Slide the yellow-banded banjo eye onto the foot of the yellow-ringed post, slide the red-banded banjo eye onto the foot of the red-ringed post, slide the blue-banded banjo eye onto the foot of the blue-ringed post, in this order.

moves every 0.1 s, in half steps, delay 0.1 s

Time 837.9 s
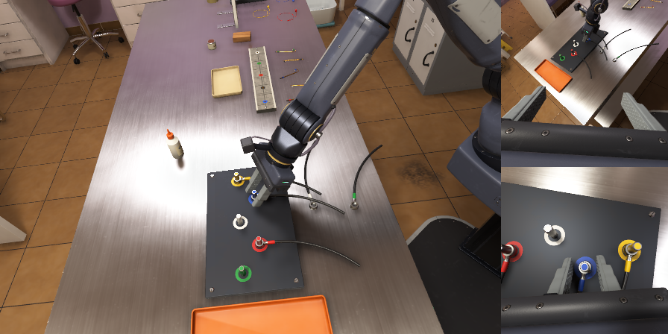C550 R482658354450584480464500593033e559550390 L586589285430560539567536564110e699525278

R506444503
R513442506
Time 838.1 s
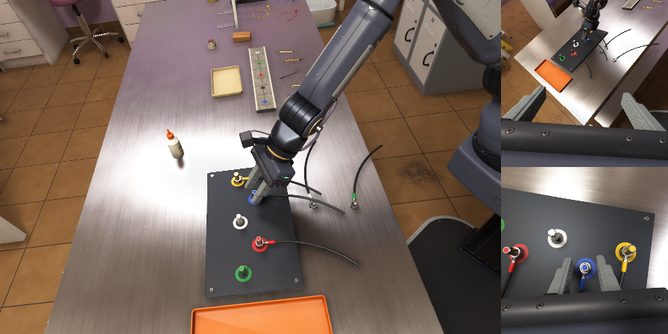C550 R483653354449584480464500593033e562547393 L586589285430560539567536564110e699525278

R525442509
R540440515
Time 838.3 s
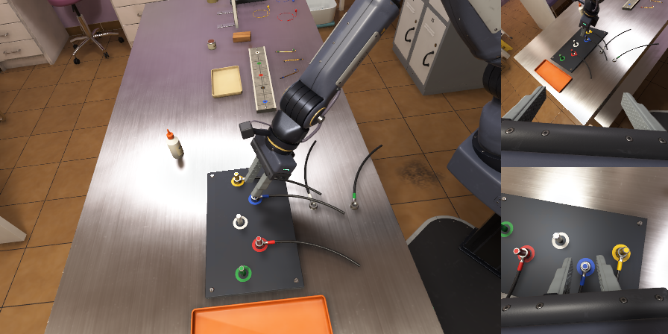C550 R484647354449584480464500593033e566544395 L586589285430560539567536564110e699525278

R554442521
R556450523
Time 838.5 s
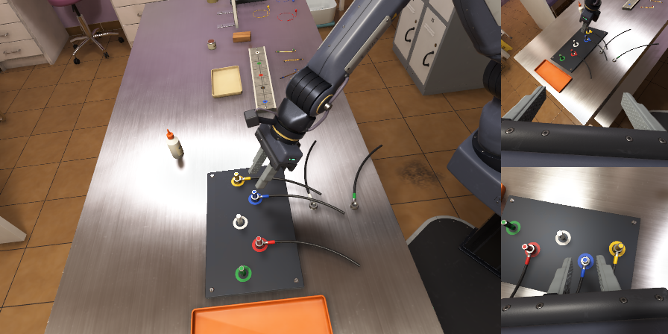C550 R489640356449584480464500593033e573539398 L586589285430560539567536564110e699525278

R548462518
R537470513
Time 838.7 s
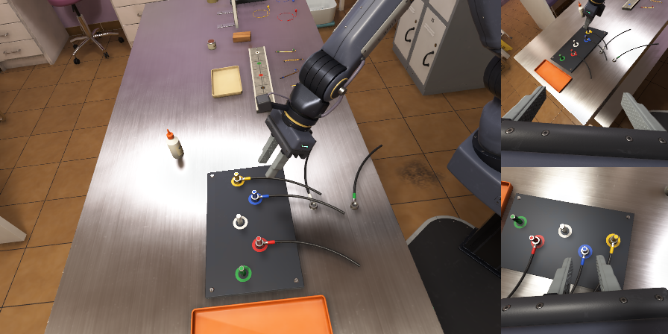C550 R495635359449584480464500593033e579535400 L586589285430560539567536564110e699525278

R523478509
R512488503
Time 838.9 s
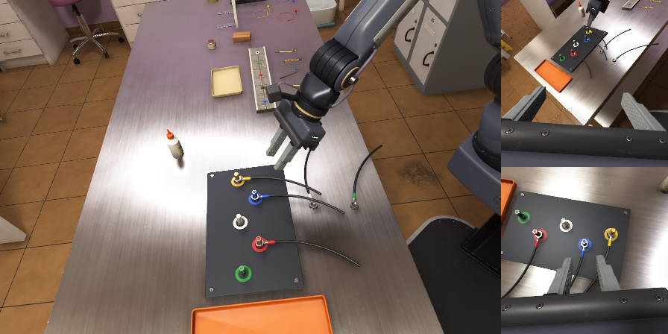C550 R498632360449584480464500593033e582534401 L586589285430560539567536564110e699525278

hold
hold
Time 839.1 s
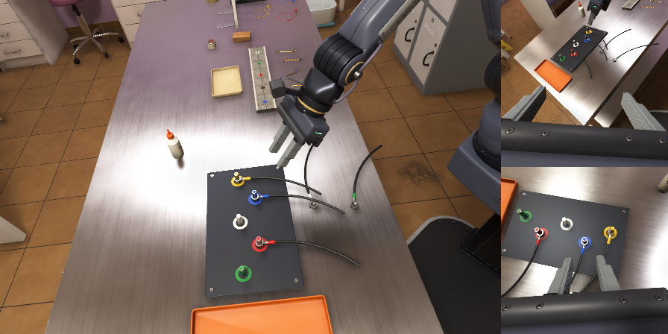C550 R499632360449584480463500593033e582534401 L586589285430560539567536564110e699525278

hold
hold
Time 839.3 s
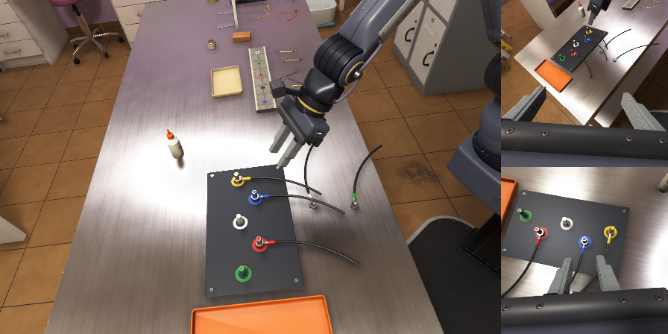C550 R499632360449584480463500593033e582534401 L586589285430560539567536564110e699525278

hold
hold
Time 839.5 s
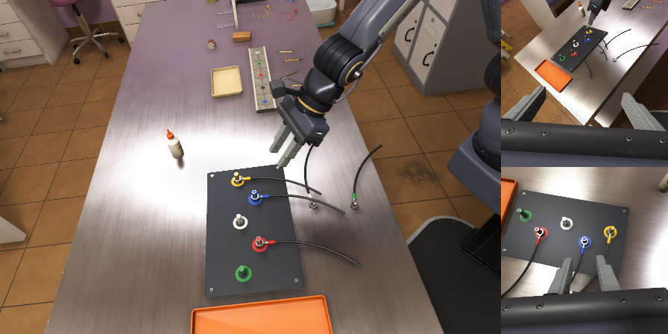C550 R499632360449584480464500593033e582534401 L586589285430560539567536564110e699525278

hold
hold
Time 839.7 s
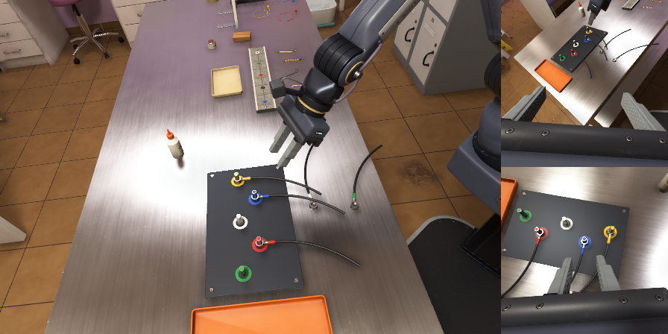C550 R499632360449584480464500593033e582534401 L586589285430560539567536564110e699525278

hold
hold
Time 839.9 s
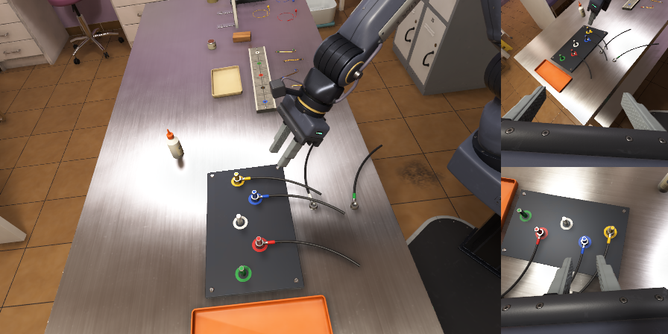C550 R499632360449584480464500593033e582534401 L586589285430560539567536564110e699525278

done
